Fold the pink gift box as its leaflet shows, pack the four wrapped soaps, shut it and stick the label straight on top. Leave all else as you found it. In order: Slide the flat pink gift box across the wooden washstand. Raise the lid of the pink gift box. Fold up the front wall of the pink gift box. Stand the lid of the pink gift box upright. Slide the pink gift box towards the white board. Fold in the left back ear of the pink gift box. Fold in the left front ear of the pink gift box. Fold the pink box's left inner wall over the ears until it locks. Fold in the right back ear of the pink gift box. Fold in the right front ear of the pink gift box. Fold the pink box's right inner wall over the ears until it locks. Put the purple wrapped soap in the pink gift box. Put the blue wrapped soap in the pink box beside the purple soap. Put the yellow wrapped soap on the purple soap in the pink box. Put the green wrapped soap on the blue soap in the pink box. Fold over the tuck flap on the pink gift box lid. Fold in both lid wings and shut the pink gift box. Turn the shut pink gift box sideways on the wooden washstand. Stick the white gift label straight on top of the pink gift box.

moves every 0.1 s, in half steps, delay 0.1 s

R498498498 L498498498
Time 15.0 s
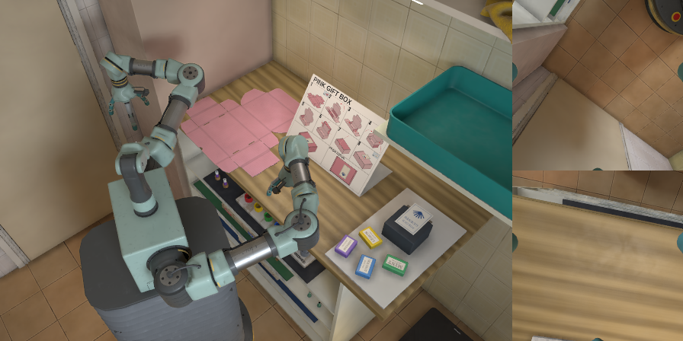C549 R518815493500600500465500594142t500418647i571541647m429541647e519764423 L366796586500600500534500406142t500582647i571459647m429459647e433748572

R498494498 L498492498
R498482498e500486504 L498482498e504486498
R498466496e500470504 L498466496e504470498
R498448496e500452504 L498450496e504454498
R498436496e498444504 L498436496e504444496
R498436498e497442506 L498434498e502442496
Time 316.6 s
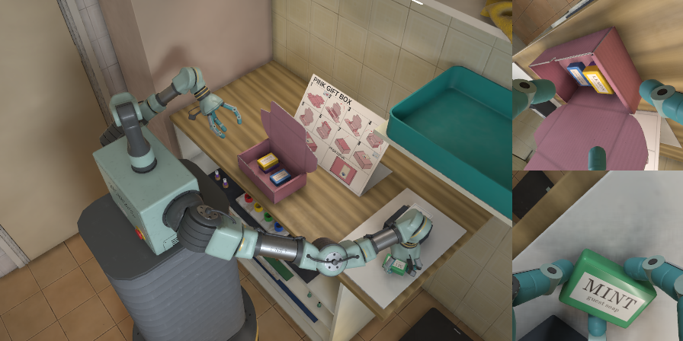C549 R602841437499600500414499550052t500468646i530517646m469517646e536782411 L461806570554574460458565564082t500549646i542476646m458475647e370795574

hold
R496470500 L504490502494494503500t500501500i501499500m498499500
R494444501500502500500i485494495 L511482507485488507500
R483422512500508498500 L521472512475480512500
R467424525500516500500 L527468515468476515500t500501500
R445442545500526500500 L531462517464474517500
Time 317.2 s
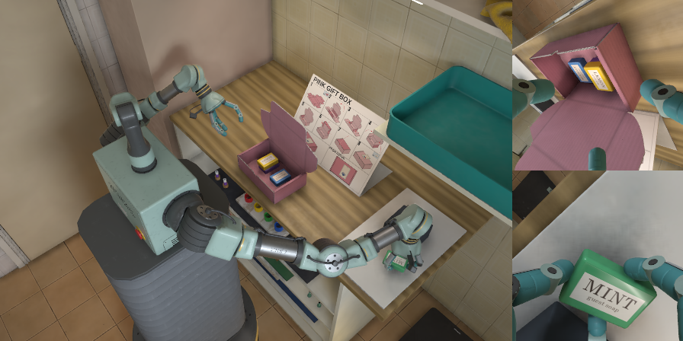C549 R601834437500600500414500551052t500468646i530517646m469517646e536781410 L463804571554573458452567557084t500550646i543475646m457475647e371793576

R430464560500538500500 L531462517464472519500
R419480571500544500500t500509497m516493495 L531462517464472519500
R415484574500548500500 L531462517464472519500
R415484574500548502500 L531460517464472517500
R412486576500548502500 L531460515464472517500
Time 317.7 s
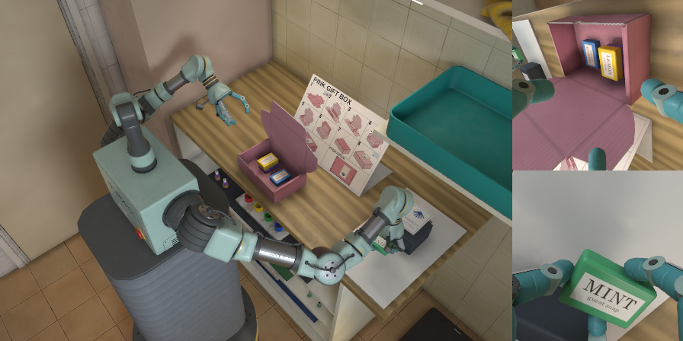C549 R588826449501600500430501571052t500469646i530517646m469517646e534785406 L469797575553568450434571526085t500550646i543475646m456474647e378786581

R412486576502548502500 L531462515464472517500
R412486578502548502500 L531462515464472519500
R412484576502548502500 L531464515464472519500e539482508
R414484576502548502500 L531464515464472517500
R414484576502548502500e508488539 L531470513464472517500
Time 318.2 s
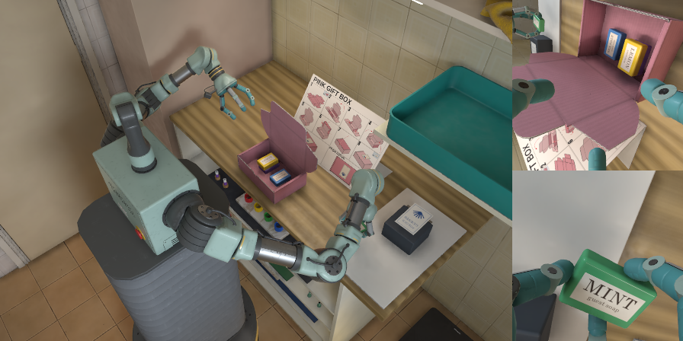C549 R569824465500600500459500591052t500469646i530517646m469517646e535783406 L476789579556561444423564493085t500550646i543475646m456474647e384780584

R414484576502550500500e508488545 L535474515466474517500
R412484576500548500500e507488553 L560476524475480512500
R413486574500548500500 L589478533
R415486574500548502500m516494495 L601484534496496502500
R417486574502548502500 L592490527
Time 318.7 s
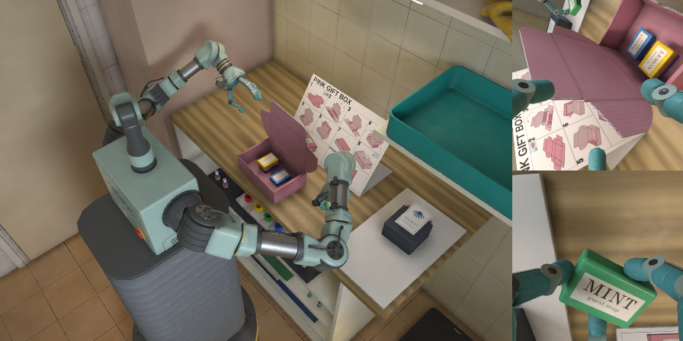C549 R551821481501600500493500600052t500469646i530517646m469517646e536780415 L487784584560554441421552467085t500550646i543475646m456474647e395776585

R415484574502548502500 L557494513
R415484574502548500500e499480576 L526496504
R417484574500548500500e494482582
R422486577500546500500e490486585
R430490584500546500500e485484593
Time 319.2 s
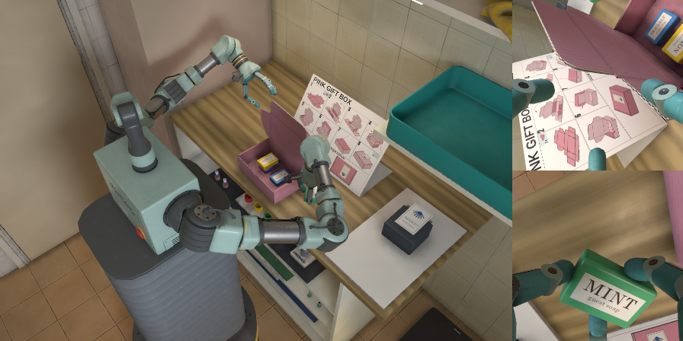C549 R533819497500600500528500596052t500469646i530517646m469518646e537775429 L500783588560554441421551467085t500550646i543475646m456474647e409772583

R435494592502546502500e479486598
R439496597502548500500e470488604
R441496597502548500500
R439498595500548500500
R441498595502546500500
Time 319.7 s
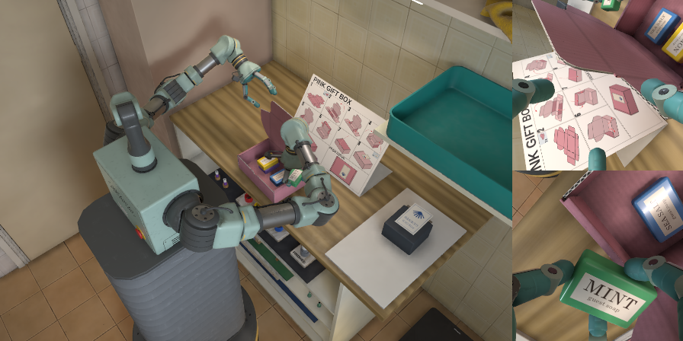C549 R519818517500600500559500581052t500469646i530517646m469518646e533771449 L500783588560554441421551467085t500550646i543475646m456474647e409772583

R445504587502544500500
R455518576502540500500e448510577 L498496496
R469554551500528500500e451540550
R479588526e453568528
R491588507
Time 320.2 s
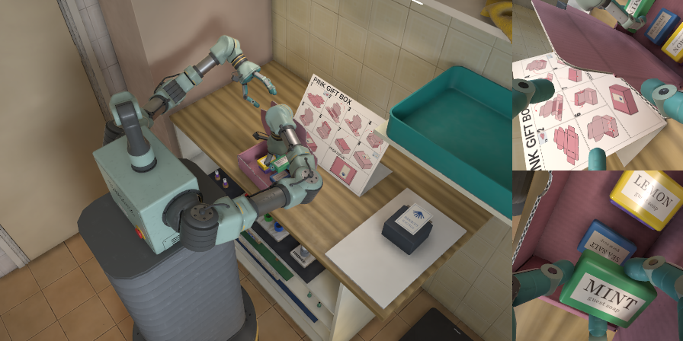C549 R508821535500600500581500559052t500469646i530517646m469518646e523770466 L499783588560554441421551467085t500550646i543475646m456474647e409772583

R496566500
R500536498
R500524496i484494496m517494495
hold
R498504496
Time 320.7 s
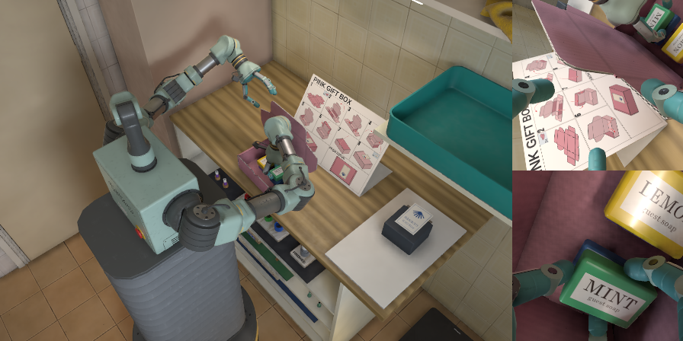C549 R507836537500600499582501558052t500469646i530518646m470518646e518780467 L499783588560554441421551467085t500550646i543475646m456474647e409772583

hold
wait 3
R502496496 L498494496
R503496494
hold
hold
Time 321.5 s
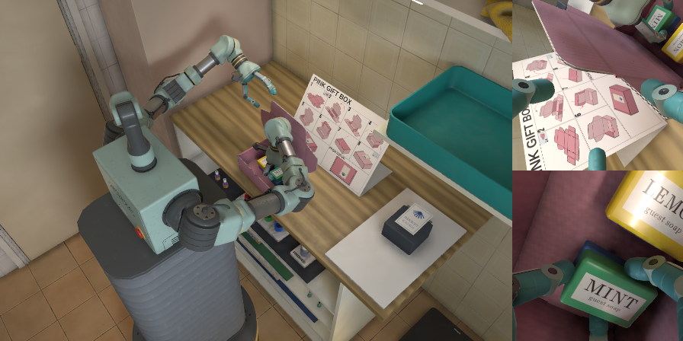C549 R507837536500600500582500558052t500469646i530518647m470519646e518780467 L499782588560554441421551467085t500550646i543475646m456474647e409772583

hold
R498500498t500510497i480493493m519491493 L514510479500502500500t500501500i502499500m499500500
R498504498i481492494m518491494 L530524463
Rt500503499i494497498m506497498 L545538448
Rt500499500i501500500m500501500 L545538448
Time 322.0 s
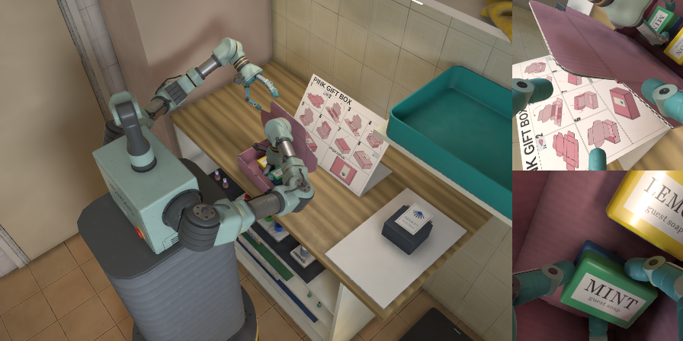C549 R507837536500600500582500558051t500469646i530518647m470518646e518781466 L502785585559554440421551468086t500551646i544474646m456475647e410773582

Rt500498500i502501500m498502500 L532528463
Rt500497500i503502500m498502500
Rt500496500i503502500m497502500
R498494498502500498500t500495500i503502500m497502500
R498482496505500494500t500490500i506504500m493503500 L498496496
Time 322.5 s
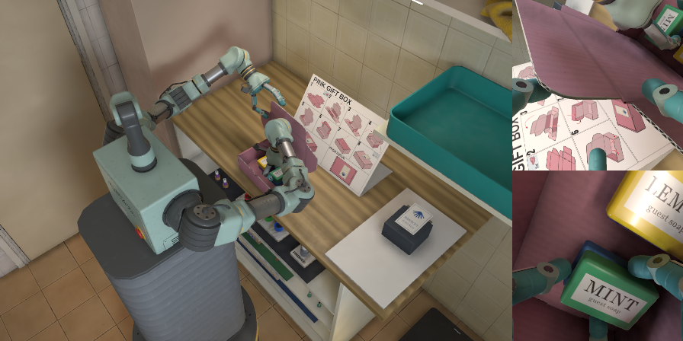C549 R507837536500600500582500558060t500465646i534520647m466520646e518781466 L507790579559554440421551468087t500551646i545474646m456475647e414777580

R498466496509500487500i505503500m495502500
R494450499514500479500i504502500
R487446507519500472500t500497501
R474462522521500470500
R464486537521500468500
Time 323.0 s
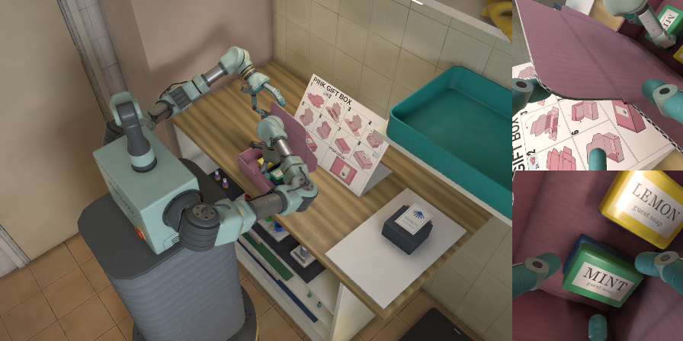C549 R506830537513599509581485557074t500455646i539523647m461523646e520778465 L508790579559554440421551468087t500551646i545474646m456475647e414777580

R462514541519500474500
R469532533514500481500e462540522
R482534516509500489500
R492528503
R498518498
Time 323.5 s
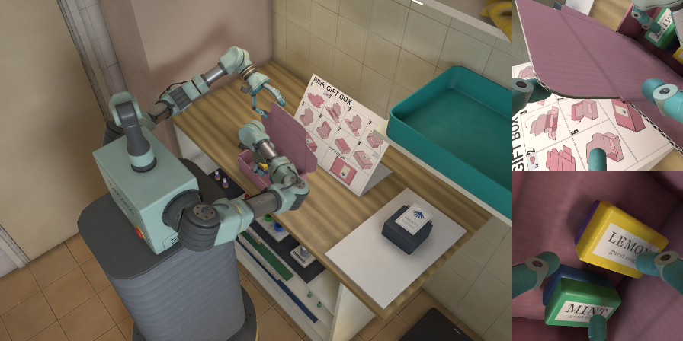C549 R501834545528594519577466554074t500455647i539523647m461523646e515782469 L507790579559554440421551467087t500551646i545474646m456475647e414777580

R496518496
hold
Rt500499499m499499501
Rm499498501
Ri500498500m499497501
